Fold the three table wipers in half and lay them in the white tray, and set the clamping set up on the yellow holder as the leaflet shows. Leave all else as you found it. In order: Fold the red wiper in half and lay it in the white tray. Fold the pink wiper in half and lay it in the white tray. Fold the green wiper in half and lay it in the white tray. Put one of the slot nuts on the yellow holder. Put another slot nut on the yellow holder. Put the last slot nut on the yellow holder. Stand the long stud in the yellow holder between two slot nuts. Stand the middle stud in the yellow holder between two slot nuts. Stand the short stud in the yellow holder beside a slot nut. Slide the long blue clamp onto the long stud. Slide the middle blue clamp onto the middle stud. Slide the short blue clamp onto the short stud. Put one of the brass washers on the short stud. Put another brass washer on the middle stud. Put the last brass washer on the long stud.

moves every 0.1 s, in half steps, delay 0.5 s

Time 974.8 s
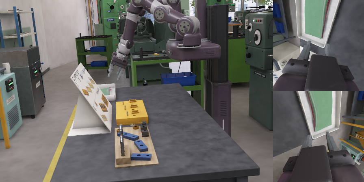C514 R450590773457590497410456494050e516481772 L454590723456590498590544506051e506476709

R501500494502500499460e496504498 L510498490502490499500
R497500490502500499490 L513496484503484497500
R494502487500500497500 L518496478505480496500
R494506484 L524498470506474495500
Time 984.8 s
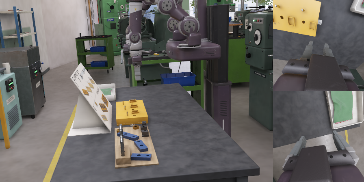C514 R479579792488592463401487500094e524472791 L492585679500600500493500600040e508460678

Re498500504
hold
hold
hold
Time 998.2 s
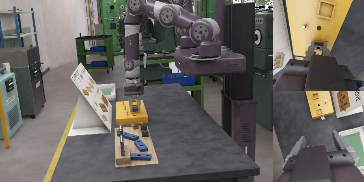C514 R491574707493588452400493501094e529472704 L487612619500600500600500507028e501486612

hold
L503498497500500500510
hold
hold
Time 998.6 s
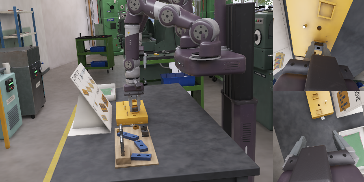C514 R490575707493588452400493501094e529472704 L487612619500600500600500507028e501486612

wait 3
L502494499
L502488499
L502482499
L502478496
L502474493
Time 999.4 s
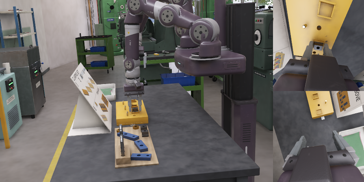C514 R490575707493588452400493501094e529472704 L487611619500600500600500507038e501486612

L502472490
L505476481500496500500
L507482471500490500500
L507488468500478500500
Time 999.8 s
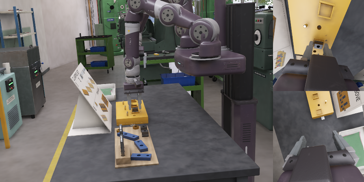C514 R490575707493588452400493501094e529472704 L487609619500600500600500507038e502484611

L508494465500468500500
L508496465499464498500
L508498465499462498494
L508498465500462500500
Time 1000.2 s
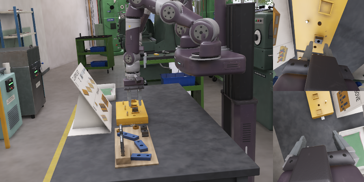C514 R491575707493588452400493501094e529472704 L488604616500600500600500509038e503479609

L508500465500464500500
L509500464500464500500
L508500465500464500500
L508500465500462500500
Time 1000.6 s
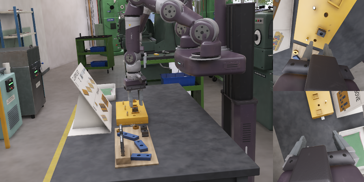C514 R490574707493588452400493501094e529472704 L489603609500600500595500531038e502477604

L508500465500462500500
L509500464500464500500
L509502464500464500500
L510502465500464500500
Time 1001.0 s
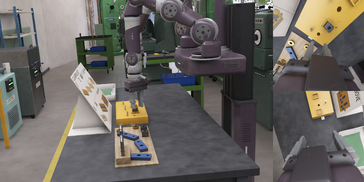C514 R490574707493588452400493501094e529472704 L490603602500600500583500556032e501477599

L510502465500464500500
L510502465500462500500
L510502465500462500500
L510502465500464500500
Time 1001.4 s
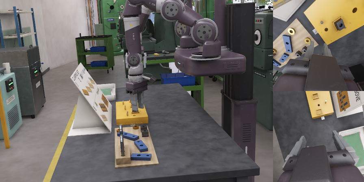C514 R490575707493588452400493501094e529472704 L491603595500600500565500576032e500477593

L509502467500464500500
L509504467500462500500
L508506465500462500500
L509508467500464500500
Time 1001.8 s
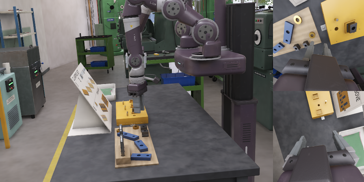C514 R490574707493588452400493501094e529472704 L493604588501600500541500591032e499477588

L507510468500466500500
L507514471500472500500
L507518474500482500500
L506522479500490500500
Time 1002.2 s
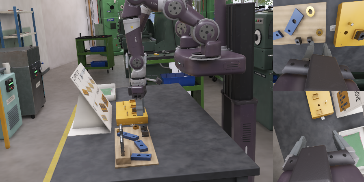C514 R490574707493588452400493501094e529472704 L494605581501600500515500599032e498477581

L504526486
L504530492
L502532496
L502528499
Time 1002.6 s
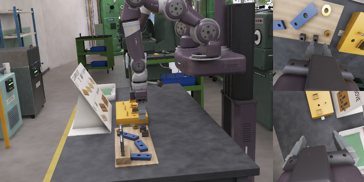C514 R491574707493588452400493501094e529472704 L496607574501600500493500600032e497480574

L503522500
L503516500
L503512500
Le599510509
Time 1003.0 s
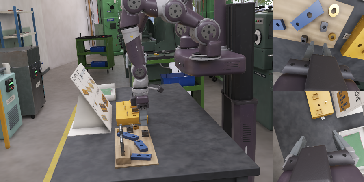C514 R490574707493588452400493501094e529472704 L496614572501600500490500599032e494486571

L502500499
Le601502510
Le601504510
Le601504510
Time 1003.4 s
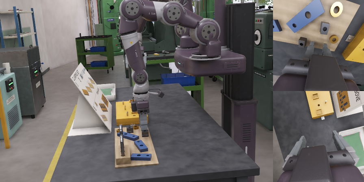C514 R490574707493588452400493501094e529472704 L496618572501600500490500599032e492491571

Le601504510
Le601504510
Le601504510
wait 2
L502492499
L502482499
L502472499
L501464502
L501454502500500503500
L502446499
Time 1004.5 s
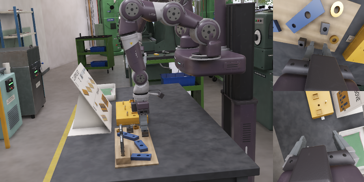C514 R490574707493588452400493501094e529472704 L496619572501600500490500599032e492492571

L503442497
L502444499
L500450500
L502458499
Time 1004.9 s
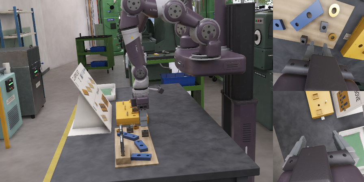C514 R490574707493588452400493501094e529472704 L496612572501600500490500599032e494487571

L503470500
L502480499
L502488499
hold
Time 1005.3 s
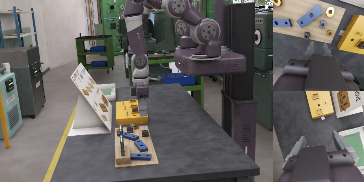C514 R491574707493588452400493501094e529472704 L496601572499600500490500599032e500475572

hold
hold
R500498500e494494505 L500500500e500500500
R496498498e491496505 L496498498 B498500500
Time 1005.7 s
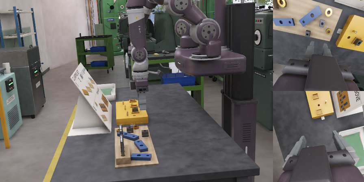C514 R491574707493588452400493501094e529472704 L496595572500600500490500599032e505469572

R490498498e491500502 L490498498 B494500500
R486498499e487500503 L486498499e497500497 B491500500
R484498500e484504503 L483498498 B490500500
R479498499e481502505 L479498499e500502500 B488500500
R473498499e478502505 L473500499e496506501 B486500500
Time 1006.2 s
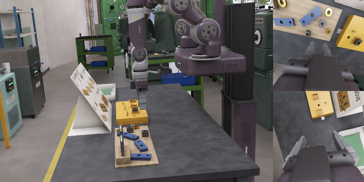C514 R490574707493588452400493501094e528472704 L496595572500600500490500599032e505468572

R472498497e478502505 L470500499e494506502 B485500500
R472498497e477504504 L472500497e494506502 B485500500
R473498499e478504505 L472498497e496506501 B485500500
R473498499e480504504 L472498497e494506502 B485500500
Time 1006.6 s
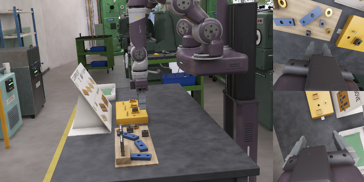C514 R490575707494588452400493501094e529472705 L496594572500600500490500599032e508468572

R475498498e481502502 L476498499e494506502 B487500500
R479498499e484502503 L480500498e496506501 B489500500
R483498498e487502503 L483500498e496506501 B491500500
R487498497e491502502 L487500497e497504500 B493500500
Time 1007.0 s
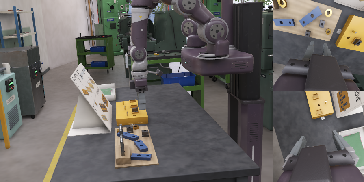C514 R490575707494588452400493501094e530472706 L496595572500600500490500599032e513470573

Re496500501 Le498502501 B496500500
L499498498
R502498499 L500498500
hold
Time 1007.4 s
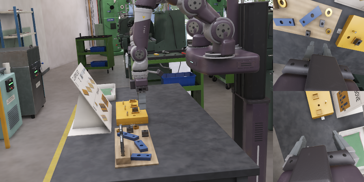C514 R490574707494588452400493501094e532473707 L496594572500600500490500599032e517471573

hold
hold
hold
hold
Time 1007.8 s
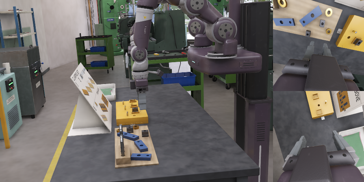C514 R490574707493587452400493501094e532473707 L496594572500600500490500599032e519471573

hold
hold
hold
L496502498500500500496
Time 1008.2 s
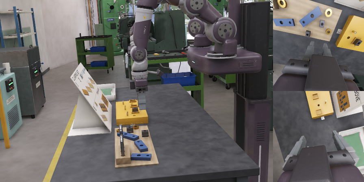C514 R490574707493588452400493501094e533473707 L496595572500600500490500599032e519471573

L489508499
L479514499500498500500
L470518499
L463524499500498500500
L459530498501498502500
L460536499501498502500
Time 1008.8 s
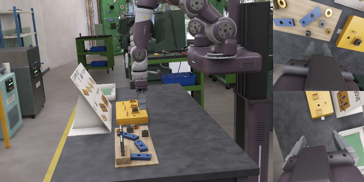C514 R490574707493588452400493501094e532473707 L495595572500600500490500599028e519472573

L467540498
L477546498498498501500
L486550499
L494546499
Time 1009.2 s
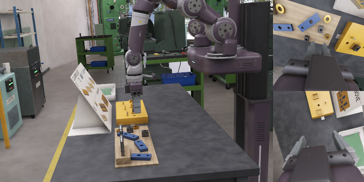C514 R490574707493588452400493501094e532473707 L489599572501600500489500599028e515477573

L500538500
L502528499
L502520499
hold
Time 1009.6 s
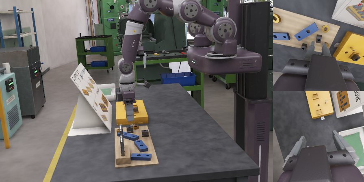C514 R490574707493588452400493501094e533473707 L482608572501600500487500599028e510487573

hold
L502498499
hold
hold
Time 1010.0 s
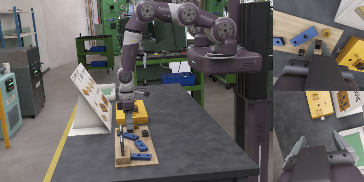C514 R490574707493588452400493501094e533473707 L481617572500600500487500599028e507495573

hold
L503498500500500500492
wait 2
L502498499500500500492
hold
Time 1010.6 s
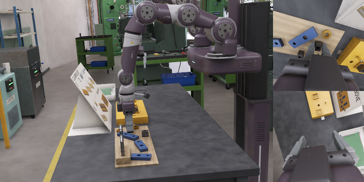C514 R490574707493588452400493501094e533473707 L481618572500600500487500599028e507496573

hold
hold
L502498499501500502492
hold
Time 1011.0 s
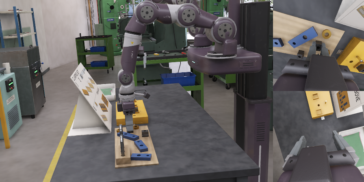C514 R490574707493588452400493501094e533473707 L481618572500600500487500599020e507496573

hold
L502488499
L502476499
L502462499
L501450502
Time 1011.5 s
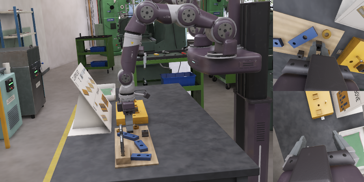C514 R490574707493588452400493501094e533473707 L481618572500600500487500599018e507496573

L503442513
L505440527
L505452547500502497500
L507470565
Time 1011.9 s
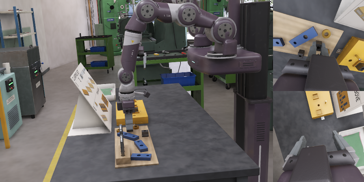C514 R490574707493588452400493501094e533473707 L481616572499600500487500599018e508494573

L507486575500502500500
L507494575500502500500
L507498575502504499500
L508498576
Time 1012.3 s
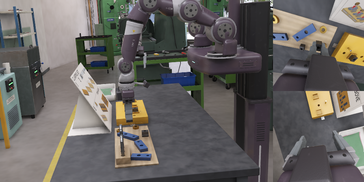C514 R490574707493588452400493501094e533473707 L481604575499600500487500599018e511484575

L508498576501502502500
L508498576501502502500
L506500576
L506500576502502499500
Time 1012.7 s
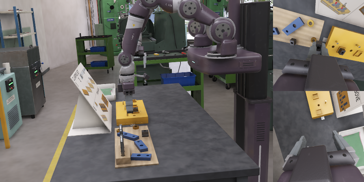C514 R490574707493588452400493501094e533473707 L482600589500600499488501599018e513481586

L507498575502504499500
L507498575
L507498575501502502500
L507500575501502502500
